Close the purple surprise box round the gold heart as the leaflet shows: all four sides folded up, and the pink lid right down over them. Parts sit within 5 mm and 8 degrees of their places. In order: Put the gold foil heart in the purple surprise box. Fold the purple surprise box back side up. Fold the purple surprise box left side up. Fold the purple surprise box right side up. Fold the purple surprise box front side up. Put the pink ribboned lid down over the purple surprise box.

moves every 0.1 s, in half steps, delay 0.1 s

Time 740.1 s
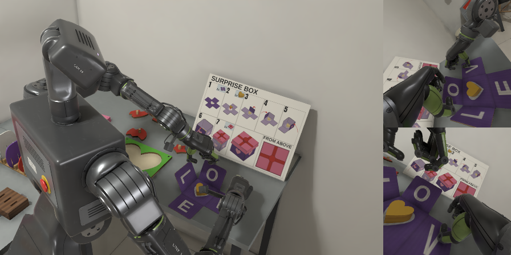C536 R551759513500586551543455578019t519521606i517567608m507543574r490540566l479539560e515728399 L524737525512598515402509518022t516479606i516427608m506457575r490460566l479461559e434676567

L498498499e512466500
Le507482499
Rt501494501
Rt501496500
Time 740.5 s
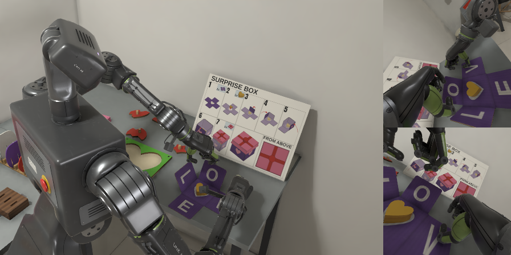C536 R551759513500586551543454578020t520521607i517567608m507543574r490540566l479539560e515728399 L524737525512598514402509518022t516479606i516427608m506457575r490460566l479461559e437669567

hold
Rt501494501
hold
R490512497t501490500i499506500 L497498501498498499500t500503501i499495500
R490494490500502500500t500491500 L489498503493488496500t499510509i498486513
R492472482501502498500 L480496503485478494500t499514515i499486515
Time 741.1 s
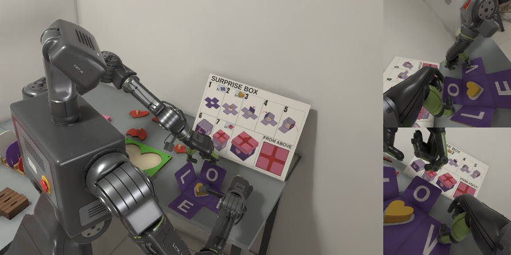C536 R551759513500586550543455578021t520519607i517569608m507543574r490540566l479539560e515728399 L524737525512598514402510517024t516480606i516426608m506457575r490460566l479461559e437669567

R496462479499494493500t498496499 L473494503482472492500t499511513
R496470482494484490500t497505499 L471494502480470491500
R499488486491476488500t497507499 L473496503480470491500
R500500488487472486500 L475498504482470492500
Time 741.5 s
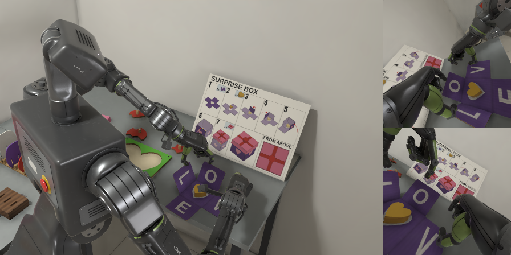C536 R550753509501588548537455581029t519514608i516573608m507543574r490540566l479539560e517726395 L520736526516599504401516496045t515494622i515411623m506457575r490460566l479461559e429675569

R501506489487470486500t499504500 L473498503482470492500t500501500
R500506491487470486500t499502500 L473498503482470492500e469522501
R500506488487470486500 L474496501482470492500
R498506487486470488500 L474496501480470491500
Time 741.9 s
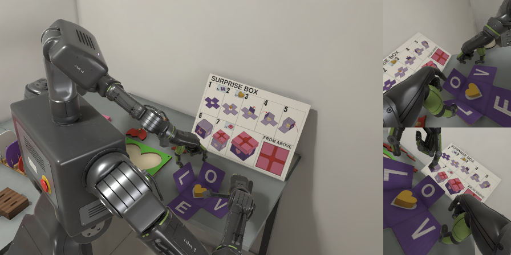C536 R550755507501592540514461591023t517520607i516573608m507543574r490540566l479539560e528716393 L514736527522597494406519472045t515495622i515412623m506457575r490460566l479461559e422681570

R500506488486470488500 L473498503480470491500
R499506490487470486500 L471498502482470492500
R496508491485470485500 L471496502482470492500
R497508489485470485500 L473496503482472492500
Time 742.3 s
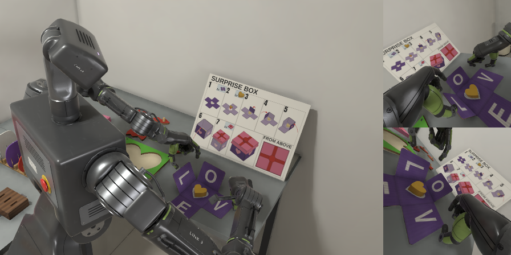C536 R550757504503595531490469595022t516521607i516573608m507543574r490540566l479539560e534710395 L509736527530594486416519449046t515495622i515412623m506457575r490460566l479461559e415687569

R499506490487470486500 L473498503482472492500e477516496
R499506490486470488500 L472498500482470492500e480516495
R498506492486472488500 L474498501482470492500e481518494
R498506492488474489500 L474498501480470491500
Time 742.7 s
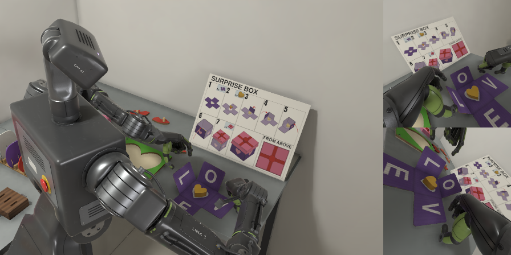C536 R550759502507597522466482592022t516521607i516573608m507543574r490540566l479539560e537708399 L504735527539590481431515430046t515495622i515412623m506457575r490460566l479461559e409691569

R497504494491482491500 L472498500480470491500
R497500496496492495500 L472496500482470492500
L472498500482470492500
L475502500482472492500
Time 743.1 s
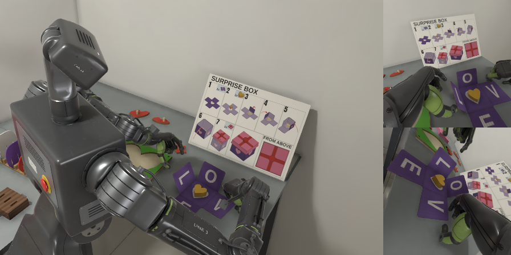C536 R550760501511598517453490588022t516521607i516573608m507543574r490540566l479539560e538706402 L499735528549584478449507414046t515495622i515412623m506457575r490460566l479461559e404695567

L481524496483476493500e489524487
L494552490487480495500e501534482
L510572483493488496500e515544474
L523576476e526546471
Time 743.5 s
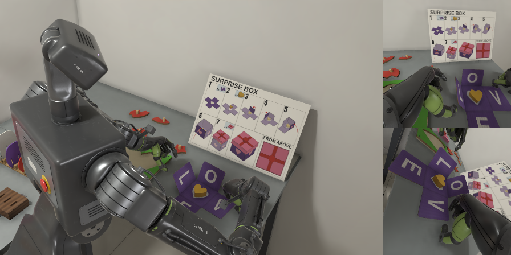C536 R550761501511598517453490588022t516521607i516573608m507543574r490540566l479539560e538706402 L496740527558579478466498406046t515495622i515412623m506457575r490460566l479461559e402701564

L534568468e536544468
L537556466e544540467
L528534474
L511514488
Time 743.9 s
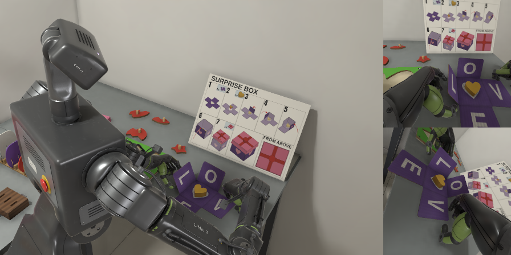C536 R550760501511598517453490588022t516521607i516573608m507543574r490540566l479539560e538706402 L503755522559578478468498405046t515495622i515412623m506457575r490460566l479461559e409710557

hold
R498498499
hold
hold
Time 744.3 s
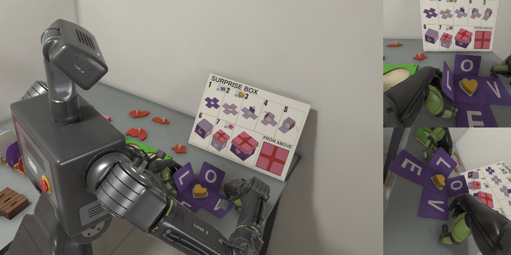C536 R550761501511598517453490588022t516521607i516573608m507543574r490540566l479539560e538706402 L504757520559578478468498405046t515495622i515412623m506457575r490460566l479461559e411712556

L500498500
hold
R497498498 L499498497
R490504490498502499500 L506502490500502500500
R480512482498504499500 L513508480501506498500
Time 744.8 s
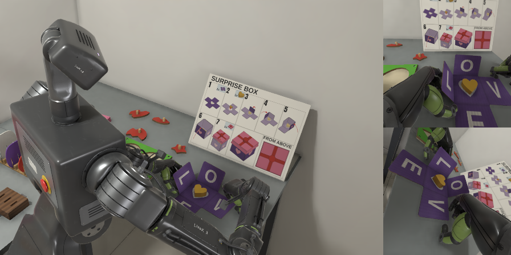C536 R550761500511598517453490588022t516521607i516573608m507543574r490540566l479539560e538706401 L505757520559578478468498405046t515495622i515412623m506457575r490460566l479461559e411712556

R480512487498504499500 L515510481
R488508498 L513508485
R494504503 L509508491
L503508499
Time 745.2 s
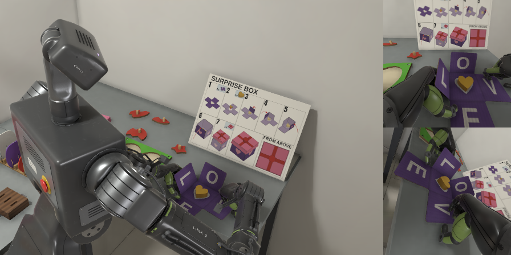C536 R547763498512598516455491589022t516521607i516573608m507543574r490540566l479539560e537707399 L508760516559578477465499406046t515495622i515412623m506457575r490460566l479461559e414715553

L498504499t498500500
Lt498500500
Rt501500500
hold
Lt497500500
R496500500
R493500501
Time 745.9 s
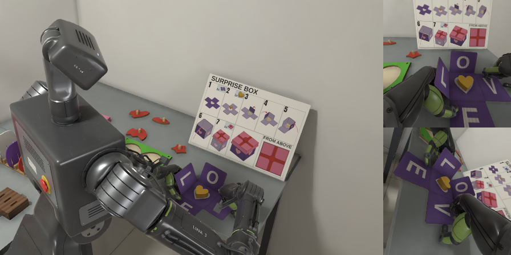C536 R547764499512598515455491589022t517521606i516573608m507543574r490540566l479539560e537707399 L508760516559578477465498406045t516495622i515412623m506457575r490460566l479461559e414715553

R492500502 Lt496501500
R490500506t501500500
R488500505 Lt496500500
R488500505t502501499 Lt496500499
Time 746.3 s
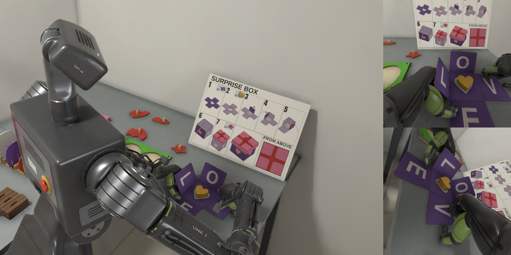C536 R547763499512598515455492589023t516520607i516573608m507543574r490540566l479539560e537708400 L508760516559578477465498406046t515495622i515412623m506457575r490460566l479461559e414715553

R490500506 Lt495499499
R491498504
R492496502 Lt497498500
R492494502t503502499 Lt498497500
